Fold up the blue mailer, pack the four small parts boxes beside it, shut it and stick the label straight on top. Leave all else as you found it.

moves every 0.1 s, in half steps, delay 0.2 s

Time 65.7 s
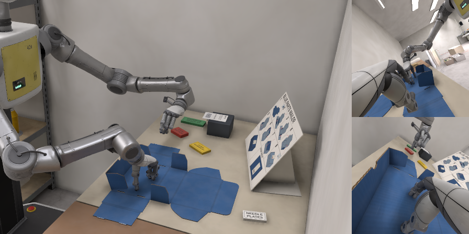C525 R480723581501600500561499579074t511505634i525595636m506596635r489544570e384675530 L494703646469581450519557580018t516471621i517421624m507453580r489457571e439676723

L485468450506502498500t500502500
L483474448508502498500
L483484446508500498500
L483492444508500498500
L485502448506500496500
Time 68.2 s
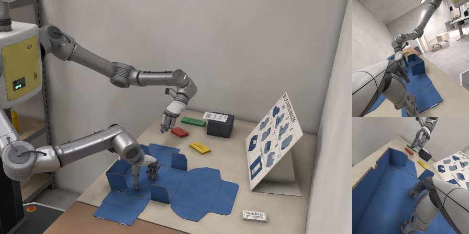C525 R480723581501600500561499579074t511505634i525595636m506596635r489544570e385674530 L497712655475594476528531591023t515477622i517421624m507453580r489457571e442671725

L500556494
L500548494
L498538494
L498522494
L498508490
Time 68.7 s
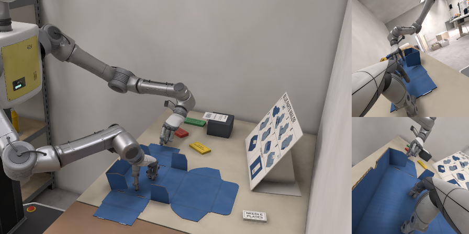C525 R480723581501600500561499579074t511505634i525595636m506596635r489544570e385674530 L496724654475594476528531591023t515477622i517421624m507453580r489457571e441675721

L498500488
L498498486
L496492486
L496484484498500500500
L498474488490498502500
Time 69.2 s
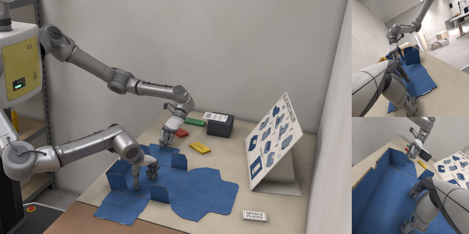C525 R480724581501600500561499579074t511505634i525595636m506595635r489544570e385674530 L496724652476594476528530591028t514482623i517421624m507453580r489457571e440675720

L500470492484498506500t501493499
L500478494486498504500t502490499
L500492492t502489499
Lt502490499
Lt500499500
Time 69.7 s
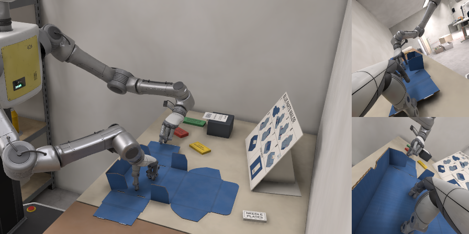C525 R480723581501600500561499579074t511505634i525595636m506595635r489544570e384674530 L495719651474591468526538589023t515476622i517421624m507453580r489457571e440676721

L502502502t500503500
L504510516510502498500
L507520526516504496500
L504526518514502496500t500501500
L502526502
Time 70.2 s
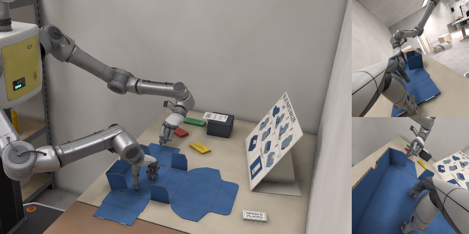C525 R480723581501600500561499579074t511505634i525595636m506596635r489544570e385674530 L496722654475594475528532591023t515477622i517421624m507453580r489457571e440675721

L498518492
L498506488
L496500488
L496498486
L496494484
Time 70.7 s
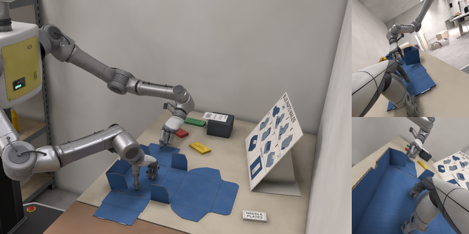C525 R480723581501600500561499579074t511505634i525595636m506596635r489544570e385674530 L496725653476594476528530591025t515478622i517421624m507453580r489457571e440676720

L496486482498500500500
L498476486490498504500t501495500e504494504
L500470490484498506500t501492500
L500478494486498504500t502490500
Lt502488499
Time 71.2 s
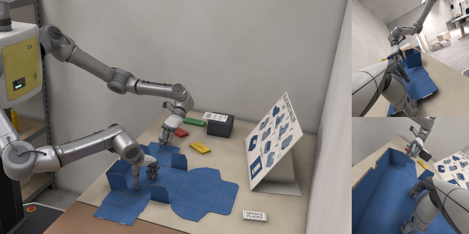C525 R480724581501600500561499579074t511505634i525595636m506595635r489544570e385674530 L495721651474592471526535590031t514485623i517421624m507453580r489457571e440675722

Lt502487499
Lt502486498
Lt503486498
L500494492494500502500t503485498
L500482494482498506500t503485498
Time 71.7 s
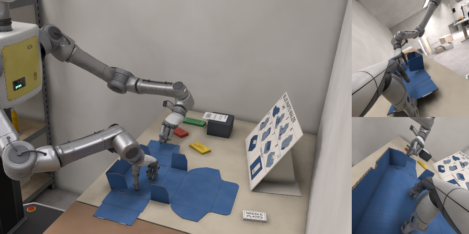C525 R480724581501600500561499579074t511505634i525595636m506595635r489544570e384674530 L495719651474591468525538589028t514481622i517421624m507453580r489457571e440675722

L500470494474498508500
L500464492474498510500t502488498
L498460488480498508500
L494456482484498506500t501495500
L492454474490498504500t500498501
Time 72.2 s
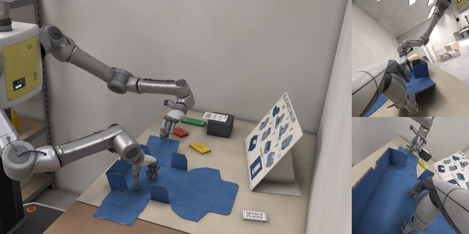C525 R480724581501600500561499579074t511505634i525595636m506595635r489544570e384674530 L495710649469582452520555581016t517469620i517421624m507453580r489457571e439676722

L491454468t500501501
L489454462t500502501
L487458458502500500500t499504501
L485464452504500498500t499504501
L485472448506502498500t499504501
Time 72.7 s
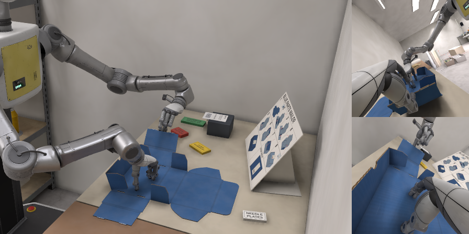C525 R480723581501600500561499579074t511505634i525595636m506595635r489544570e384674530 L493698641469581451519556580019t516473622i517421624m507453580r489457571e439676723

L483480446508502498500
L483488444508502498500t500502500
L483496446508500498500
L485506452506500498500
L489510466
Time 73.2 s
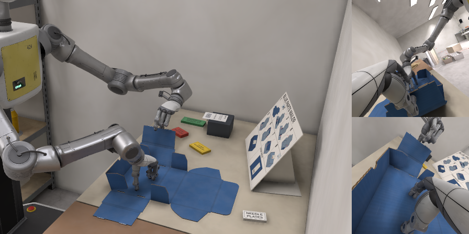C525 R480723581501600500561499579074t511505634i525595636m506595635r489544570e385674530 L488694628470585457522550584024t515478622i517421624m507453580r489457571e441675718

L496506482
hold
L502504498500500500500
hold
L516506506502500496500t500499500i500504500
L544512519504498490500t500496499i500504499
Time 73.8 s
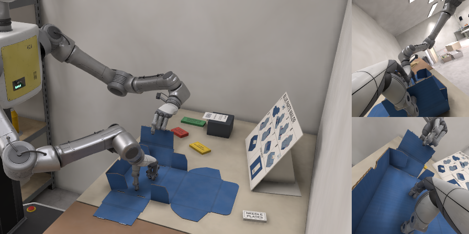C525 R480723581501600500561499579074t511505634i525595636m506596635r489544570e385674530 L487695625471586458522549584025t515479622i517421624m507453580r489456571e441676716

L567514527506496484500t501494499i501505498m500500499r500500499
L574512523508496478500t501493499i501505498m500500498r500500498
L578510505512498474500t500494499i500505499m500500497r500500497e533454473
L582508482517498470500t500494499i500505499m500500497r500500497
L571506467519498468500t500501501i500497502m500500503r500500502
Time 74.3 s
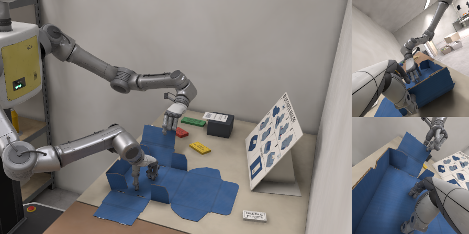C525 R480723581501600500561499579074t511505634i525595636m506596635r489544570e384675530 L503698629485591462527541587015t516473621i518428622m507453578r489456569e447669712

L547508459517496466500
L523510460515494462500
L507510460511494460500
L499512458509494462500i499499500
L495514458509492462500
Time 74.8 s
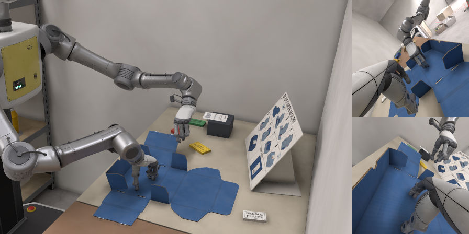C525 R480723581501600500561499579074t511505634i525595636m506596635r489544570e385675530 L516701621516596476533518593017t516473622i518426624m507453581r489456571e449665706

L495516458509492462500
L495522464509494462500
L497528470505496470500
L502542476
L506552482
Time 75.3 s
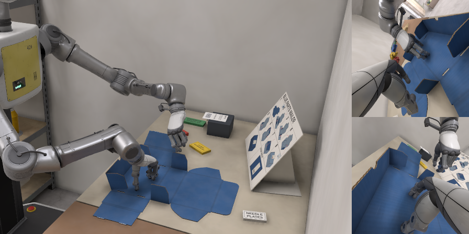C525 R480723581501600500561499579074t511505634i525595636m506596635r489544570e385675530 L516705612546587485531500595018t516473622i517425624m507453581r489456571e445673705

L510558490
L506546494
L504524498
hold
hold
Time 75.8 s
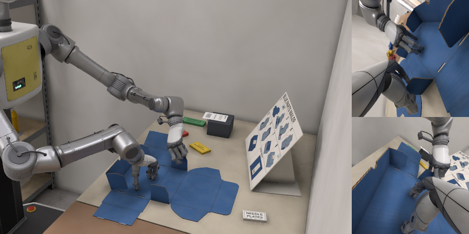C525 R480723581501600500561499579074t511505634i525595636m506596635r489544570e385675530 L518716609548587484531500595018t516473622i517425624m507453581r489456571e443676701

Lt500498500i500502500
Lt501495500i501505500
Lt501495500
Lt501495500i501505500
Lt501495500i500505500
L500502500t501495500i500505500
Lt501495500i500505500
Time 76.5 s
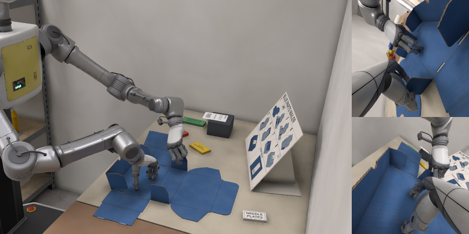C525 R480723581501600500561499579074t511505634i525595636m506596635r489544570e385675530 L518716609548587484531500595008t517467622i518431624m507453581r489456571e443676701

Lt501495500i501505500
Lt501495500i501505500
Lt500500499i501505500
Lt500501500i500505500
Li500505500
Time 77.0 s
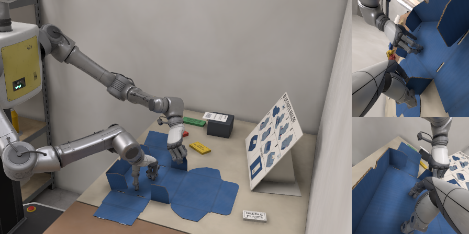C525 R480723581501600500561499579074t511505634i525595636m506596635r489544570e385675530 L517716609548587485531500595000t518462623i519439624m507453581r489456571e443676701

Lt500497499i500502498m500500499
Lt501488496i502509494m500500497r500500498
Lt502478491i504517488m500500496r500500497
Lt503472487i505521485r500500497
Lt503473487i504518487m500500497r500500497
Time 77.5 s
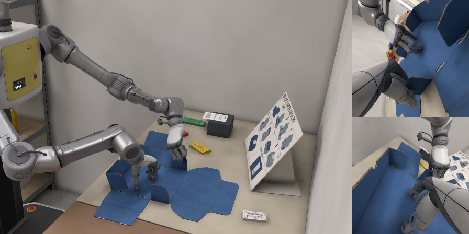C525 R480723581501600500561499579074t511505634i525595636m506596635r489544570e385675530 L518716609548587485531500595000t518461622i520446621m507452579r489456570e443676701

Lt503472486i504520486m500500497r500500497
Lt503472486m500500497r500500497
Lt503473486m500500497r500500497
Lt503473485m500500497r500499497
Lt503473485i504521485m500500497r500499497
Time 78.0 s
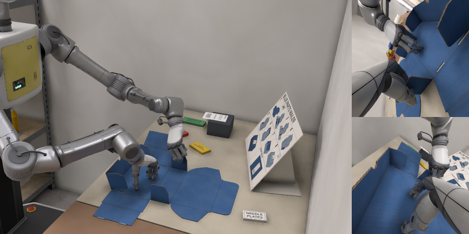C525 R480723581501600500561499579074t511505634i525595636m506596635r489544570e385675530 L518716609548587485530500595000t518460622i521446621m507452575r489456565e443676701

Lt503473485m500500497
Lt503473485m500500497r500499498
L498500500t503473485m500500497
L484490502t503473485m500500497r500499499
L468478505t503473485r500499499
L458476509t503473486
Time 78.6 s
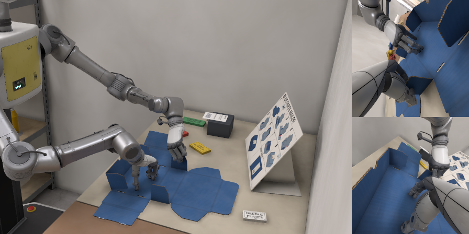C525 R480724581501600500561499579074t511505634i525595636m506596635r489544570e385675530 L516715609548586485530500595000t518460622i520446622m507452568r489454561e443676702

L452480511t503473486
L450488511t503473485
L448496511t503474486i505522483
L448504511t503474486
L448512509t503474486
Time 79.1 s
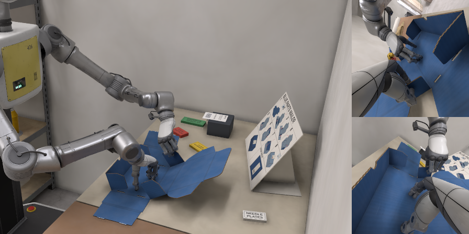C525 R480724581501600500561499580074t511505634i525595636m506595635r489544570e384675530 L504711613548586485530500595000t518459622i520446623m507452568r489454560e439680711

L450520509t503474486
R494532496 L454528507t503474487
R494522496 L468530505t503474487
R494510498 L482528500t503474487
R494494498 L490530498t503474487
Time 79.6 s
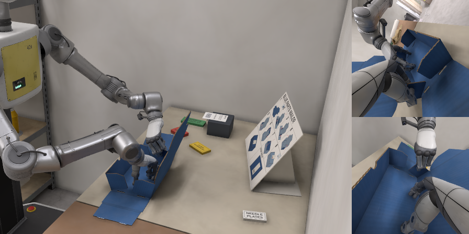C525 R480723581501600500560499580074t511506634i525596636m506596635r489544570e385675529 L495715616548586485530500595000t518459621i520445622m507452568r489454560e433686716

R496478498i501502500 L492528498t503474488
R498476500t500498500m501502500r500500502 L494518500t503474487
Ri500501500 L494514504t503474487i505522483
L496512504502500500500t503474487
Lt503474487
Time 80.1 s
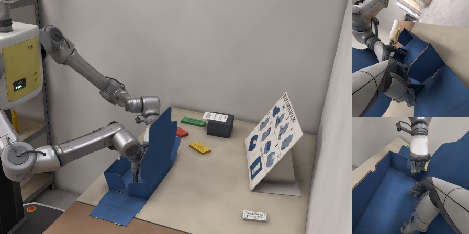C525 R479720581500600500560500580081t511502634i526599636m507600636r489544572e384673528 L494718615548586484530500595000t518459622i520446622m507452568r489454560e431687717

Lt503474487
R498494500498500498500i500499500m500498500 Lt503474487
R496470500490498488500t501504500i500496500m500495500 Lt503474487
R494446500480496476500 Lt503474487
R492434500475496470500i500496500m500495500 Lt502474487
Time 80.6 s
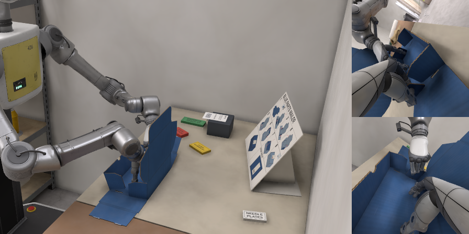C525 R479718580503600497560500580080t511502634i525598636m507598635r489544572e384673527 L494718615548586485530500595000t518459622i520446622m507452568r489454560e431687717

R490434500475496470500t501504500i500496500m500495500 Lt502474487i505522482
R486444494475496470500t501504500i500496500m500495500 Lt502474487
R482458488475494470500t501504500i500496500m500495500 Lt502474487
R480476482477492470500t501504500i500496500m500495500 Lt502474487
R480486478477490468500t501504500i500496500m500495500 Lt502474488
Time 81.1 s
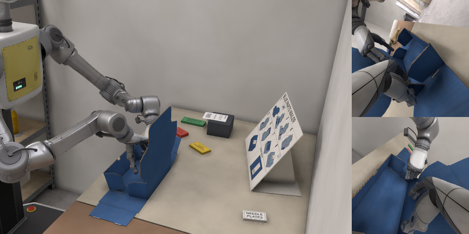C525 R477702578533591474557503582065t512509634i525591636m507589636r489544572e378671521 L494718615548586485530500595000t518459622i520446622m507452568r489454560e431687717

R478494474479490468500t501504500i500496500m500495500 Lt502474487
R475500472479490468500t501504500i500495500m500495500 Lt502474487
R473504470479490468500t501504500i500495500m500495500 Lt502474488
R473506470479488468500t501504500i500495500m500495500 Lt502474488
R475508472479488468500t501504500i500495500m500495500 Lt502474488
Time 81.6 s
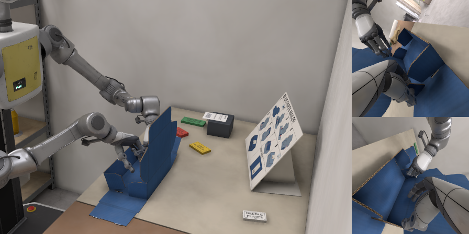C525 R472700570559571463550503587051t513515634i525584636m507581636r489544572e364676516 L494718615548586485530500595000t518459622i520446622m507452568r489454560e431687717

R480512474479490470500t501504500i500495500m500495500 Lt502475488
R482522476484492476500t501504500i500495500m500494500 Lt502475488
R488534480488494482500t501504500i500494500m500495500 Lt502475488
R494550486t501504500i500494500m500494500 Lt502475488
R500562494t501504500i500494500m500494500 Lt502475488
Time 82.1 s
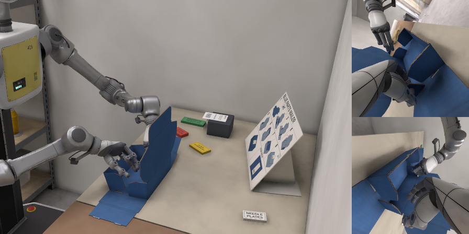C525 R468704564575552460544506590039t514520634i525577636m507574636r489544572e349683515 L494718615548586485530500595000t518459622i520446622m507452568r489454560e431687717

R506560498t501504500i500494500m500494500 Lt502475488
R510552498t501504501i500494500m500494500 Lt502475488
R516534496t501504501i500494500m500494500 Lt502475488
R520518494t501505500i500494500m500494500 Lt502475488
R522508492t501507500i500494500m500494500 Lt502475488
